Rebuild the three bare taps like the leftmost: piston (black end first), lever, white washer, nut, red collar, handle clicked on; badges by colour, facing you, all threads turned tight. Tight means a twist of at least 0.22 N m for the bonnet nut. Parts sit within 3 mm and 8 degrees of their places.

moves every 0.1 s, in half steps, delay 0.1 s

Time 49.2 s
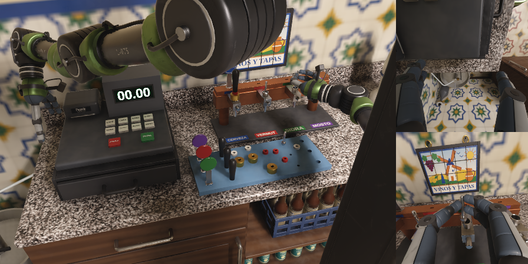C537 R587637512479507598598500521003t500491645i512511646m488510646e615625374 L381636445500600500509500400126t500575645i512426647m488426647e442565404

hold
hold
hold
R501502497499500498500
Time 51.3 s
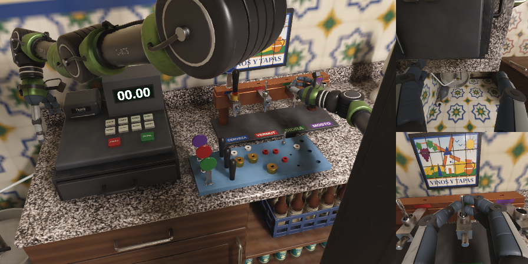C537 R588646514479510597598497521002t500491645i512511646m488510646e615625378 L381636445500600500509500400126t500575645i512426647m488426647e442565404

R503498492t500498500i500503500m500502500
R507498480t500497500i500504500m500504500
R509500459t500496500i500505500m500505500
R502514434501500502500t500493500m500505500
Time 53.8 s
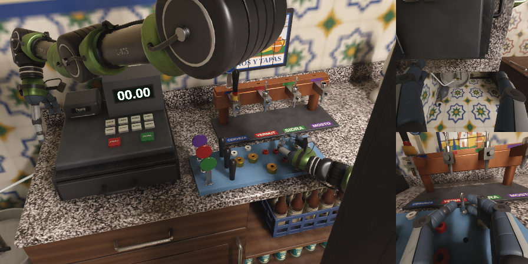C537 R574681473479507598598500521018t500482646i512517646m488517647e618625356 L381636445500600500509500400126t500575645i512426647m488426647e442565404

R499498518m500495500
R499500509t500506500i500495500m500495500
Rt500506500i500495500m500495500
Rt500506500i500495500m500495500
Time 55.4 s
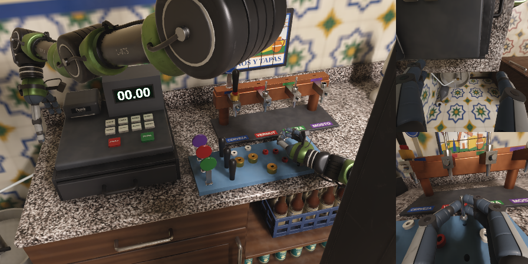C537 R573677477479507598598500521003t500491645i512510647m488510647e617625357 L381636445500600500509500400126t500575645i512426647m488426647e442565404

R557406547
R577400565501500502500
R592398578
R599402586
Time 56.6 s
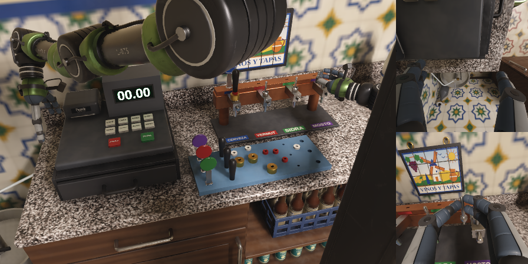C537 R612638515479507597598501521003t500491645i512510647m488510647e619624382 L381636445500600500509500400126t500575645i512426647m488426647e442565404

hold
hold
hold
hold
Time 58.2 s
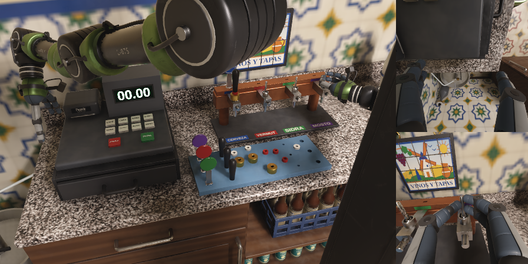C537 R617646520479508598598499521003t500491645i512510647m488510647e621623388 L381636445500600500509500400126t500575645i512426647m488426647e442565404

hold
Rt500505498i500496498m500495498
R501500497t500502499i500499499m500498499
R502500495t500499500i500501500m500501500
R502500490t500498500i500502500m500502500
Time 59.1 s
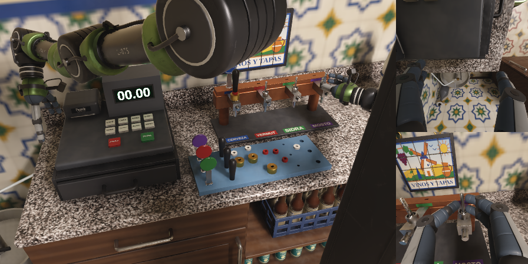C537 R618646517479508597598499521011t500487646i512515646m488514647e621624386 L381636445500600500509500400126t500575645i512426647m488426647e442565404

R508498468
hold
hold
hold
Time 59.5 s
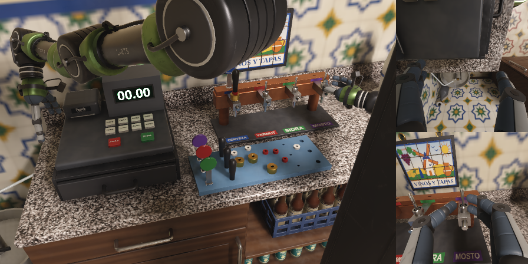C537 R619646512479508597598499521018t500482646i512517647m488517647e620624381 L381636445500600500509500400126t500575645i512426647m488426647e442565404

hold
hold
Rt500497501i500503501m500503501
Rt500484504i500517504m500516503
Rt500463505i500537505m500537504
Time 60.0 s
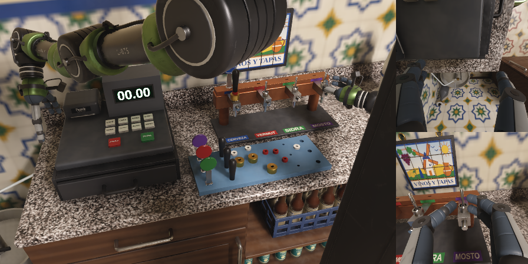C537 R619646512479508597598499521019t500481646i512517647m488517647e620624381 L381636445500600500509500400126t500575645i512426647m488426647e442565404

Rt500455501i500548500m500548500
Rt500458496i500543496m500542496
Rm500526495
hold
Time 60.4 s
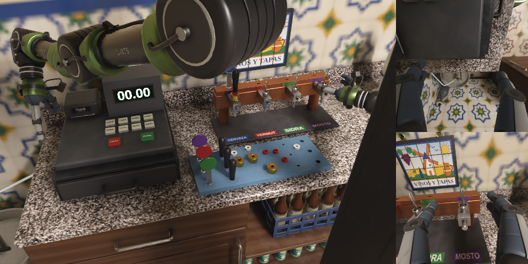C537 R619646512479508598598499521095t500444650i512555651m488556651e620624381 L381636445500600500509500400126t500575645i512426647m488426647e442565404

hold
Ri500501499
R500500496497500499500t500508500i500492500m500492500
R497504493493500499500t500512500i500488500m500489500
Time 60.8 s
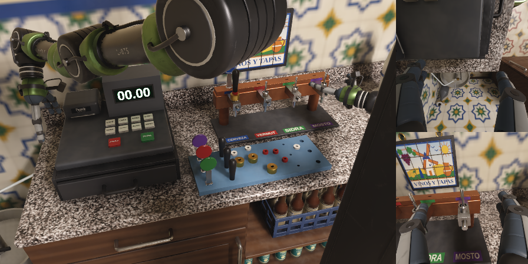C537 R619646512479508597598499521126t500425646i512574647m488573647e620624381 L381636445500600500509500400126t500575645i512426647m488426647e442565404

R495508487487502499500i500489499m500490499
R490510482480502500500t500510499i500490499m500491499
R487514479477502501500t500510499i500489499m500490499
R484516477474504500500t500511500i500488500m500489500
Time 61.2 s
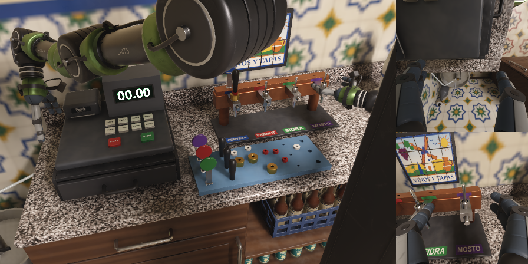C537 R617648510480516597598500520103t500440646i512559646m488560647e619625379 L381636445500600500509500400126t500575645i512426647m488426647e442565404

R481518476471504499500t500511500i500487500m500488500
R480520474470504500500t500512498i500487496m500488498
R479522472470504500500t500511494i500488491m500488493
R479524470470504500500t500512489i500487485m500487488
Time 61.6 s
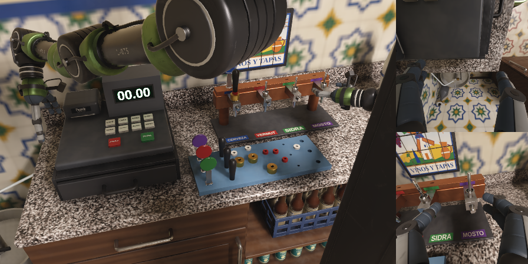C537 R614651506482532593598503518073t500454645i512543645m488545646e617625375 L381636445500600500509500400126t500575645i512426647m488426647e442565404

R476526469468504501500t500513486i500488488m500487486
R476526469468504501500t500512489i500489492m500489490
R474526470468504501500t500511493i500490497m500490495
R474526470467504499500t500502499i500499499m500499499
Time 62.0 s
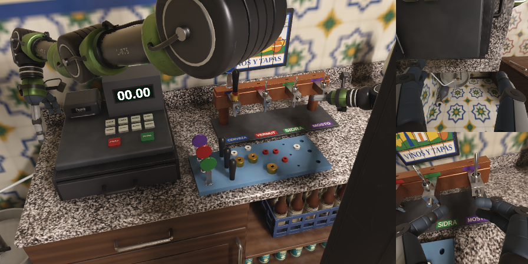C537 R610656501484548586599506514043t500469631i512528631m488529631e616625372 L381636445500600500509500400126t500575645i512426647m488426647e442565404

R474528470467504499500t500508496i500491498m500494498
R474528470467504499500t500503500i500497500m500496500
R474528470467506499500t500509496i500494498m500493498
R474528470467506499500t500517491i500488495m500486495
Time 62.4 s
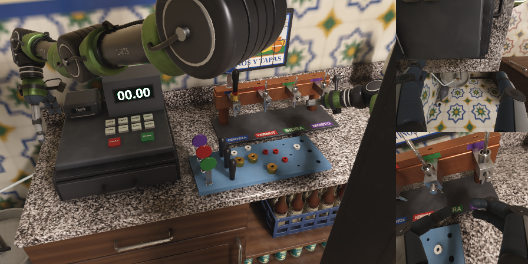C537 R605661496487563576599508511030t500475628i512522630m488524630e615625371 L381636445500600500509500400126t500575645i512426647m488426647e442565404

R473528468467506499500t500503499i500498499m500497499
R473528468469506498500t500495504i500504502m500503502
R474528470469506498500
R474528470467506499500
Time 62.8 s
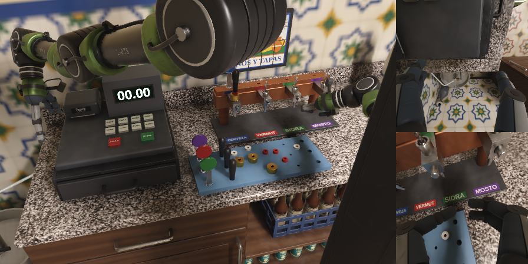C537 R601666491490577564599508505023t500480628i512520629m488520629e615625370 L381636445500600500509500400126t500575645i512426647m488426647e442565404

R472528470467506499500t500498501i500502501
R472528470467506499500
R472528470467506499500
R474528470469506498500
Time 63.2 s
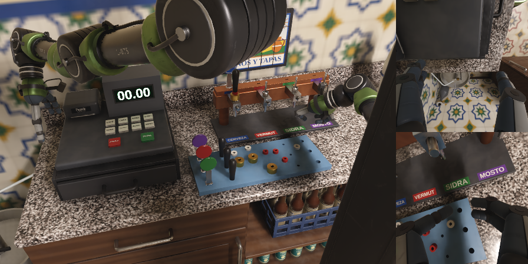C537 R596671486493587549600508500029t500476630i512523631m488523631e615625372 L381636445500600500509500400126t500575645i512426647m488426647e442565404

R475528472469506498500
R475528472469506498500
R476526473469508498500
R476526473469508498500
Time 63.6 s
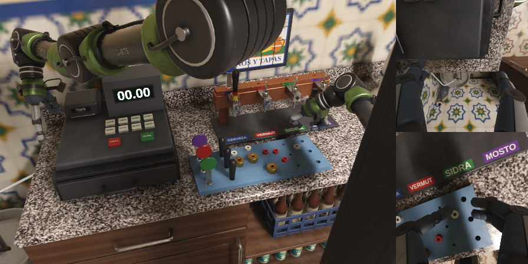C537 R591676481496594532600506495029t500476630i512523631m488523631e615625375 L381636445500600500509500400126t500575645i512426647m488426647e442565404

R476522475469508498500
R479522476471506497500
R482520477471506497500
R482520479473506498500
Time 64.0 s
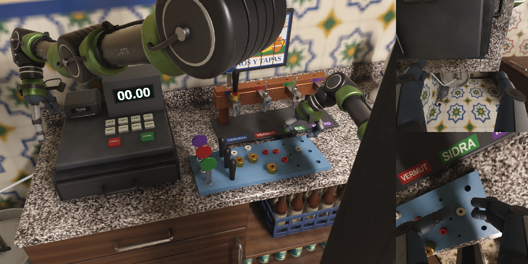C537 R587680477498599516599503490029t500476630i512523631m488523631e614625380 L381636445500600500509500400126t500575645i512426647m488426647e442565404

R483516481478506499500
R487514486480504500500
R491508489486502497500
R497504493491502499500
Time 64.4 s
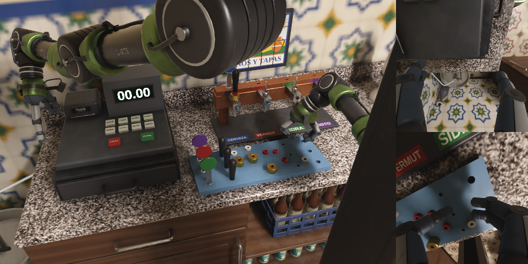C537 R584683474499600503599501487029t500476630i512523631m488523631e613624384 L381636445500600500509500400126t500575645i512426647m488426647e442565404

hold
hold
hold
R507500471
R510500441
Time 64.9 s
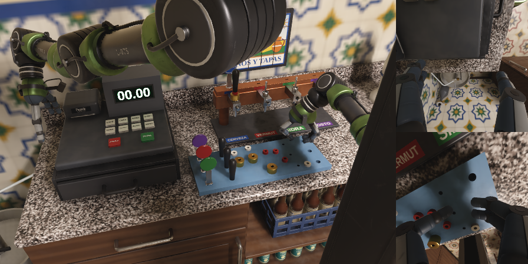C537 R584684474500600500599500486029t500476630i512523631m488523631e613624385 L381636445500600500509500400126t500575645i512426647m488426647e442565404

R515500411
R517500397
R517498397
R515500407
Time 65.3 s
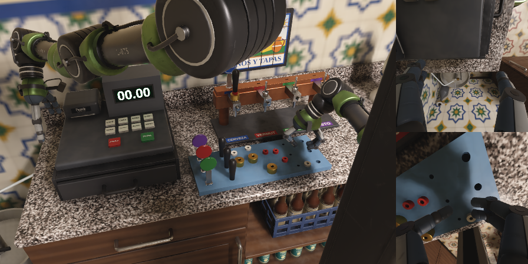C537 R585684465500600500599500486029t500476630i512523631m488523631e614625373 L381636445500600500509500400126t500575645i512426647m488426647e442565404

R510500437
R507500466
hold
hold
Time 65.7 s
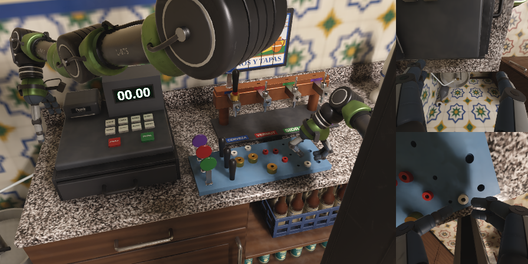C537 R587684450500600500599500486029t500476630i512523631m488523631e616625362 L381636445500600500509500400126t500575645i512426647m488426647e442565404

hold
hold
R502510499
R502522499
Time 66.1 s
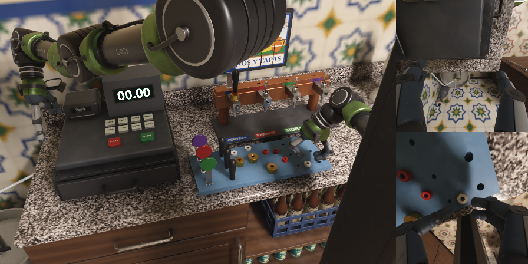C537 R587684450500600500599500486029t500476630i512523631m488523631e616625362 L381636445500600500509500400126t500575645i512426647m488426647e442565404

R503534501
R503540501
R503538501
R502532499t500504500i500496500m500496500
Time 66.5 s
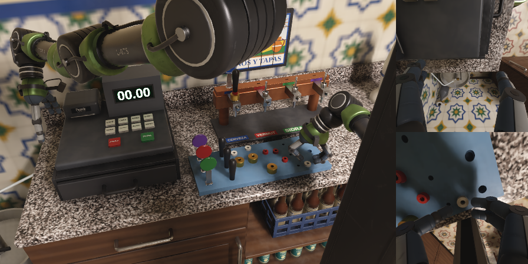C537 R587688450500600500599500486029t500476630i512523631m488523631e616625362 L381636445500600500509500400126t500575645i512426647m488426647e442565404

R501520497t500505500i500495500m500495500
R503510497t500505500i500495500m500495500
R503504497t500505500i500495500m500495500
R503504497t500505500i500495500m500495500
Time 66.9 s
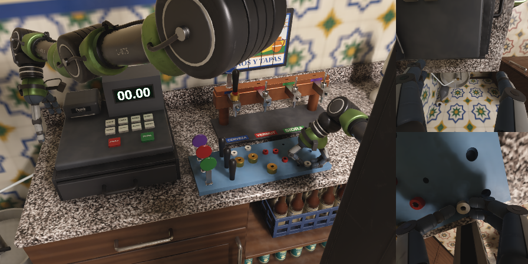C537 R587692451500600500599500486021t500481629i512519631m488519631e616625363 L381636445500600500509500400126t500575645i512426647m488426647e442565404

Rt500505500i500495500m500495500
Rt500500501i500495500m500495500
Rt500501499i500499499m500499499
Rt500502499
hold
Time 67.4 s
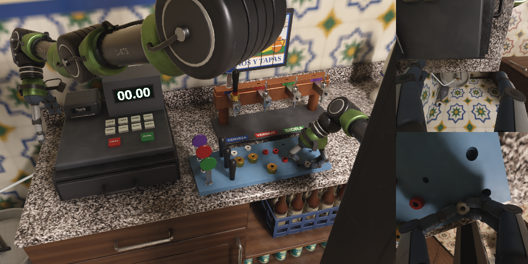C537 R587692450500600500599501486014t500484629i512515631m488515631e616625363 L381636445500600500509500400126t500575645i512426647m488426647e442565404

R504500498i500499499m500499499
R504494498
R504486498
R497466508
R486442528
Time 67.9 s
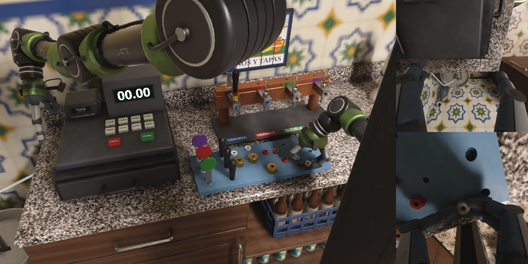C537 R587691451500600500599500486014t500484629i512515631m488515631e616625363 L381636445500600500509500400126t500575645i512426647m488426647e442565404

R472418553
R460400575
R454388591
R448384598501498502500
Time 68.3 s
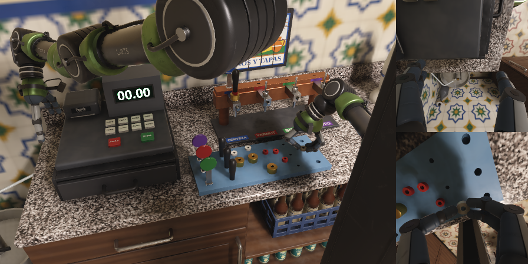C537 R582678459500600500599500486014t500484629i512515631m488515631e615625369 L381636445500600500509500400126t500575645i512426647m488426647e442565404

R448382602
R446384603
R446388608
R445392610
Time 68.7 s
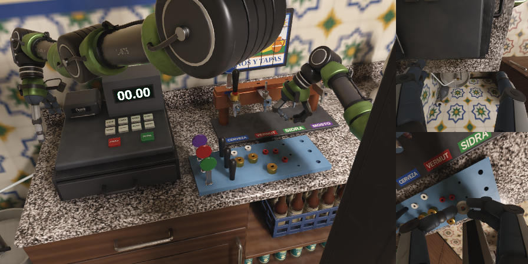C537 R573660477499600500599501487014t500484629i512515631m488515631e611623389 L381636445500600500509500400126t500575645i512426647m488426647e442565404

R443400616
R441408623
R444426619
R453448609500502500500
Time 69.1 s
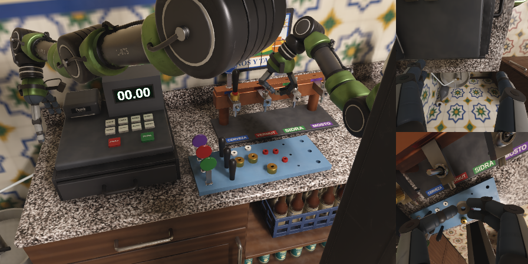C537 R563644496499600500599501487014t500484629i512515631m488515631e604615411 L381636445500600500509500400126t500575645i512426647m488426647e443565404

R467472581
R483486546
R494494518502500499500
hold
